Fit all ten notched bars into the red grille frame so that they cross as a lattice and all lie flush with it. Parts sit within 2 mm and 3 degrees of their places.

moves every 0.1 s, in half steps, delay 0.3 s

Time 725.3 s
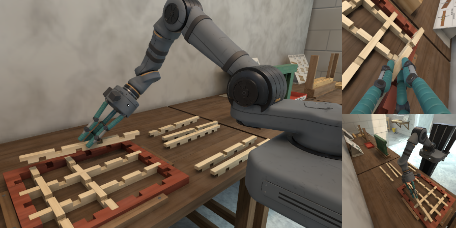C518 R433578416438566458446425462021e508485421

R498514499
hold
hold
hold
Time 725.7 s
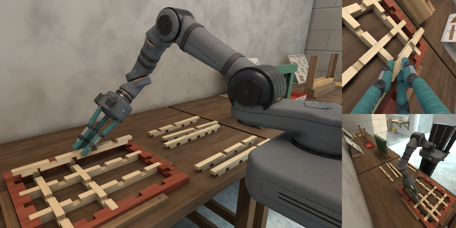C518 R431582412444566449451425455021e504491423

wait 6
R500502500
R502506501499498502500
R502508501497498503500
R502510501
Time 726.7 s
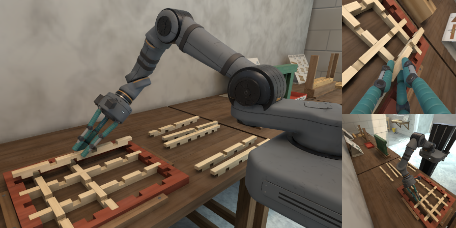C518 R431583412444566450451425455021e504491423

R502512501
R500512500
R500512500
R500510500
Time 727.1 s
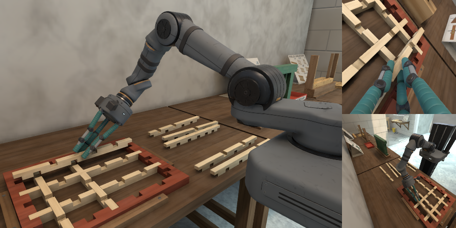C518 R431585412444565449453424456021e504493424

R500510500
R500510500
R499508502
R499504502
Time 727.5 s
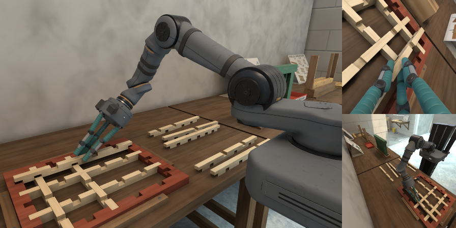C518 R431587412444565449453424456021e503495425

R501504498
R503506497
R501508498
R500510500
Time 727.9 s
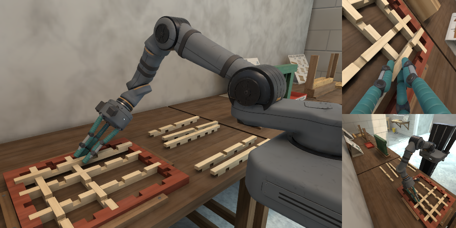C518 R431589412444565449452424456021e502496425

R500510500
R500510500
R500506500
hold
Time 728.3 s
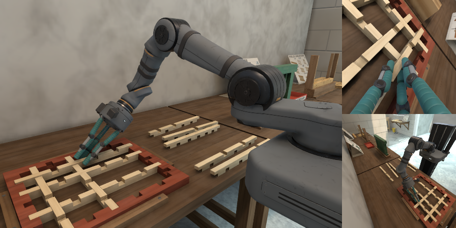C518 R431591412444565449452424456021e502497425

hold
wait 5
R500504500498500499510
hold
hold
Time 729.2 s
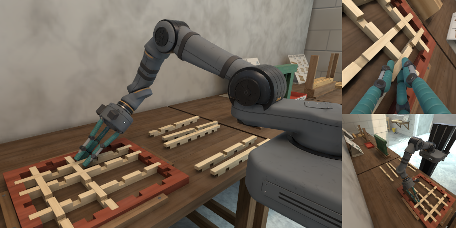C518 R431592412443565449453424456021e502498425

hold
hold
hold
R500498500
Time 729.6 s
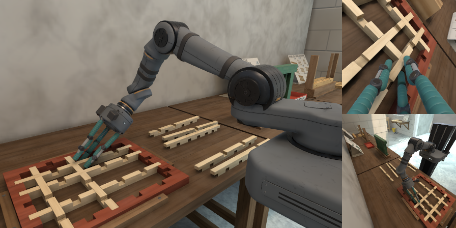C518 R431592412444564448453424456031e502499426

R500488500
R500478500
R500464500
R502454501e511468483
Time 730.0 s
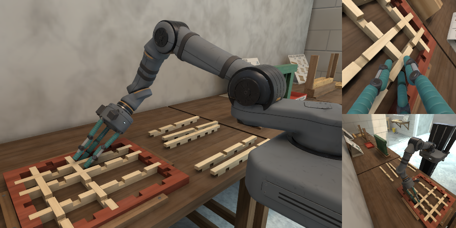C518 R431592412444565448452424456031e502499426

R505454504500504500500
R506462508500510500500
R514470520500518500500
R524474531500528500500
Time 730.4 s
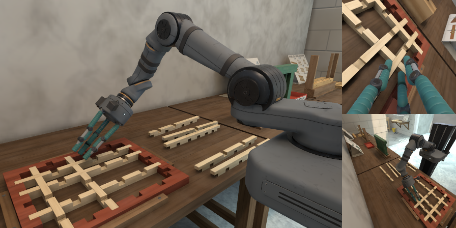C518 R432583412443565449452424457031e504493424

R533480541500542500500
R541486551500552500500
R550492561500560500500
R555496568500566500500
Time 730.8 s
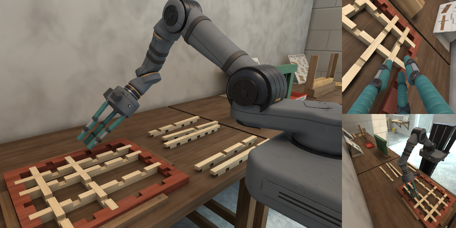C518 R435577417435565460446424465031e509485421

R557500569500568500500
R558502571500570500500e526484454
R558502573500572500500
R558500573501572498500
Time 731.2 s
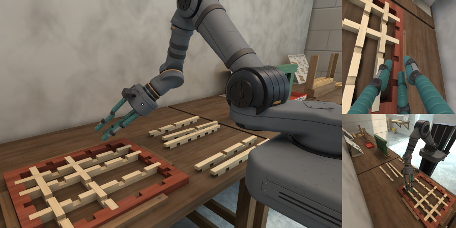C518 R447575431423564493437423494031e518476416

R558500573501572498500
R559500576501572498500
R559500576501572498500
R559498576501574498500
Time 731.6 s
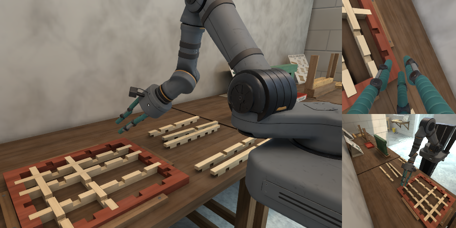C518 R460575446430564532442423527031e523473406

R558498573503574500500
R555498571503572500500
R554498569503570500500
R552498568503568500500
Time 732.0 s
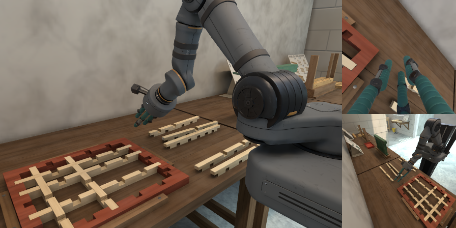C518 R473575462456564563463423552031e520474397

R552498568501566498500
R552498568501568498500
R554500569504568498500
R554502569504568498500
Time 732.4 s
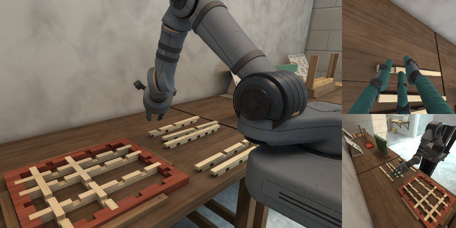C518 R485575476491564577493423563031e514478396

R549506566503564500500
R546512557500558500500
R539516547500548500500
R530518536502538501500
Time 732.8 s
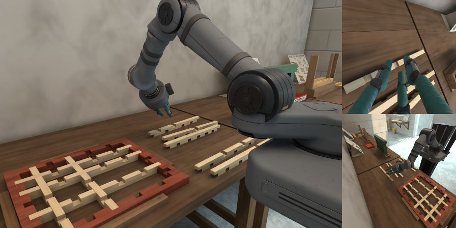C518 R497575491530563572524422558031e506485407

R522520524502526501500
R513522516502516501500
R506520508503508500500
R503518503
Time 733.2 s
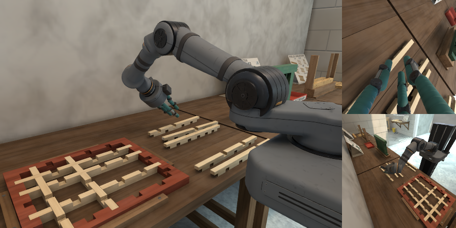C518 R505579500552563558542423548031e502499421

R499512502
hold
hold
hold
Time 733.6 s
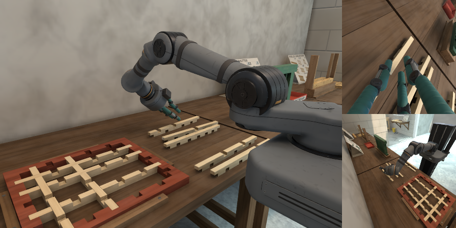C518 R506583502555563555544422544031e501506425

R500516497497500500500
R500530494
R500534497
R500528500
R501520498
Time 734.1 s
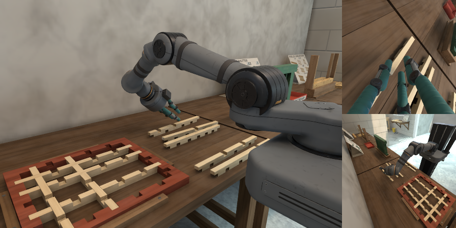C518 R506585501555563555544422545031e501507425

R500510500
R500504500
hold
R500500500500500500489
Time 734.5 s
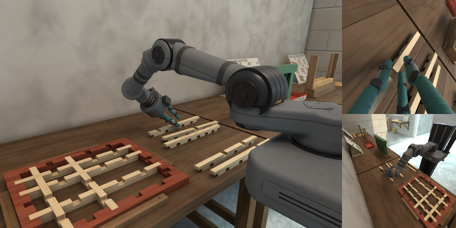C518 R506591501555563555544422545031e500511426

R500500500
hold
hold
hold
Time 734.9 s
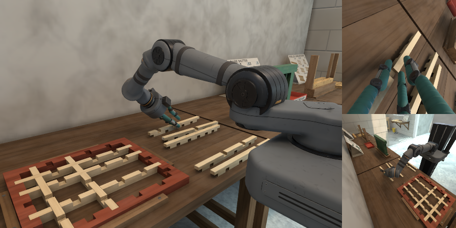C518 R506591501555563555544422545030e500511426

hold
R500490500500500500487
R500478500
R500462500
R500452500
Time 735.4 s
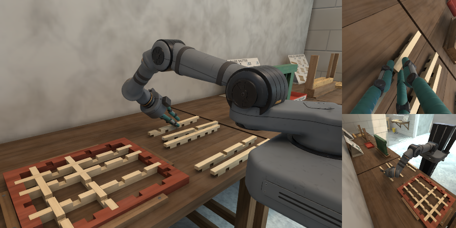C518 R506591501555563555544423545022e500511426

R501448498500500500500
R501450498
R500460500
R500476500
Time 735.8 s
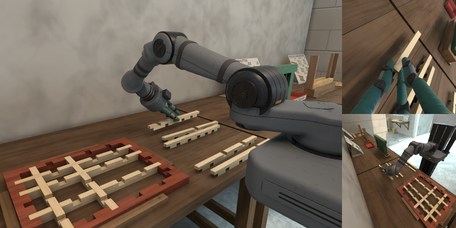C518 R506583501554563555544423545021e501506425

R500488500
R500496500
hold
hold
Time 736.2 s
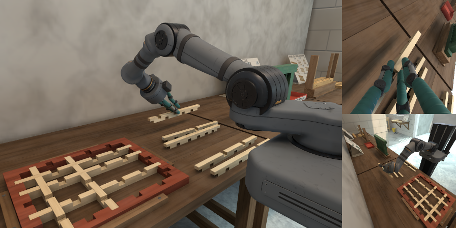C518 R506575501554563555544423545021e502500423

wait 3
B500499500
B500497500
B500496500
B500496500
B500495500
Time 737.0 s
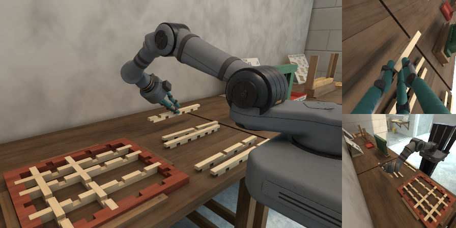C518 R506575501554563555544422545021e502500423

B500495500
B500494500
B500493500
B500492500
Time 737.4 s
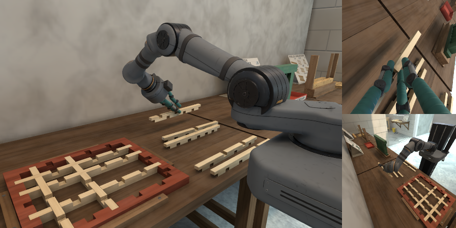C518 R507575502554563555544422545021e504500425

B500492500
B500491500
B500491500
B500490500
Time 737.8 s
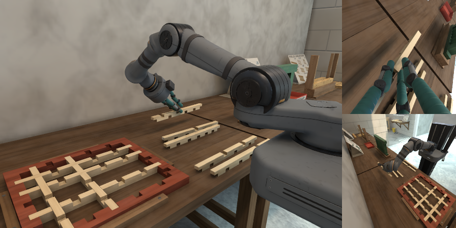C518 R510575504554563555544422545021e506500427

B500490500
B500490500
B500490500
B500489500
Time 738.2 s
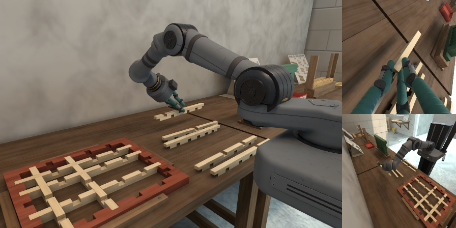C518 R513575507554563555544422545021e509500429

B500489500
B500489500
B500489500
B499489500
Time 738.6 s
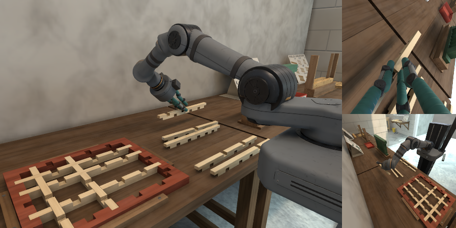C518 R516575510554563555544422545021e512500432

B499489500
B500489500
B501490500
B500490500
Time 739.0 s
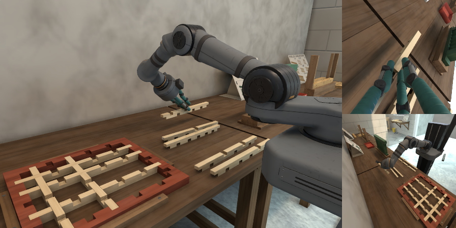C518 R519575513554563555544422545021e516500435

B499491500
B500491500
B500492499
B500492499
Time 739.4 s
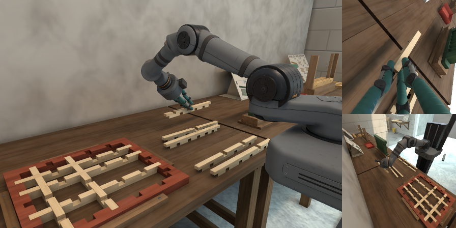C518 R523576516555563555544423545021e519500438

B500493500
B500493501
B500494500
B500495500
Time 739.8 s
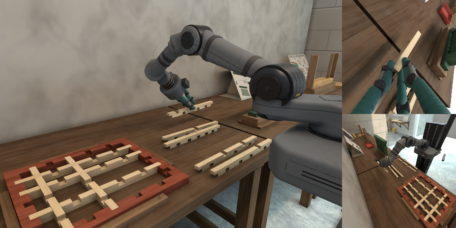C518 R526575519555563555544422545021e522500441

B500496500
B500496500
hold
B500498500
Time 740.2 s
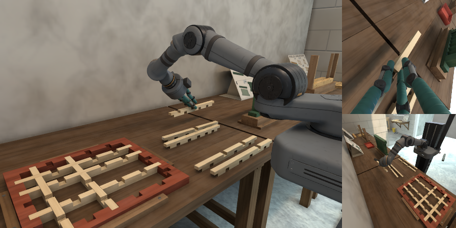C518 R528575520554563555544423545021e524500443

hold
hold
hold
hold
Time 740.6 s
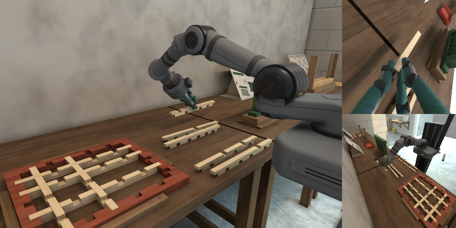C518 R529575521554563555544423545021e525500443

R498500499
R496500492500498500500
R492500485500494500500
R483498470500488500500
R476498454500482500500
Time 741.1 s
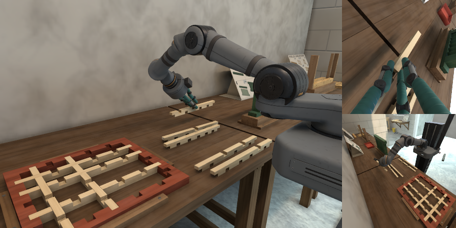C518 R528575521554563555544423545021e525500444

R465500433500474500500
R457500418500468500500
R450500405498464499500
R446500397498462499500
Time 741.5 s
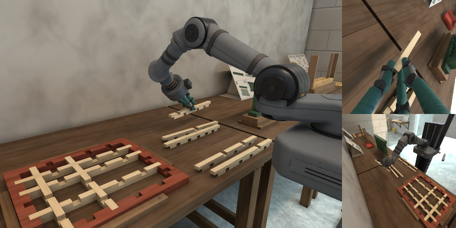C518 R524575513548563561539422550021e524495437

R443500391498460499500
R441500390498458499500
R441502390498456499500
R440502389500456500500
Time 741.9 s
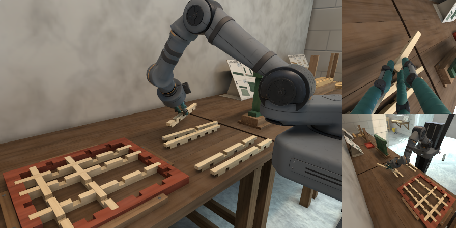C518 R513575493528563572523422558021e523485419

R440500386500456500500
R438500384498456499500
R437502383498454499500
R435502382497454500500
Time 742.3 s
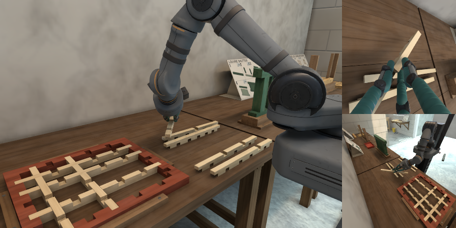C518 R500576468503563578503422563021e524478400

R435504382497454500500
R437504383500454500500
R440508389500454500500
R445510398500458500500
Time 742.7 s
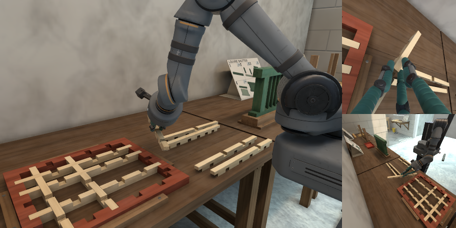C518 R486576443477563574481423560021e525475384

R455514417498466499500
R465516436498474499500
R475520458499482502500
R485520474499490502500
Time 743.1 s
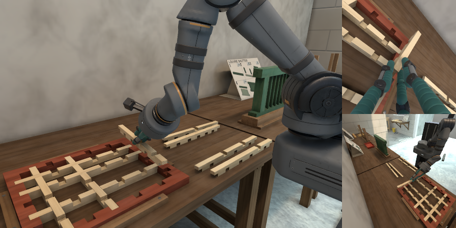C518 R474578419455563564463422551021e525475372

R493516489
R497514497500498500500
R500508500
hold
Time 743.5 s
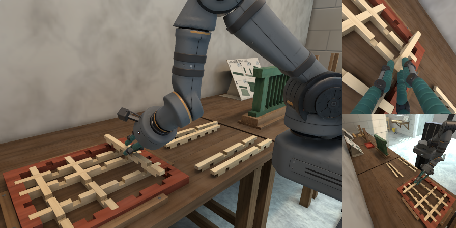C518 R470582411448563558457423547021e523477368

hold
hold
hold
hold
hold
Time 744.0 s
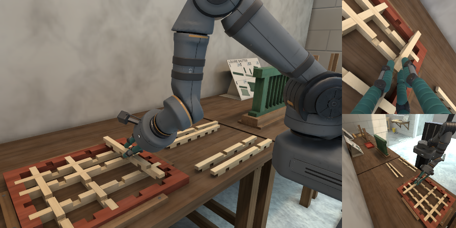C518 R470583411448563558457422546021e522479368

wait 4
R501502498
R504506498499500502500
R504510498
R503510500499500502500
R500510500
R500512500
R500512500
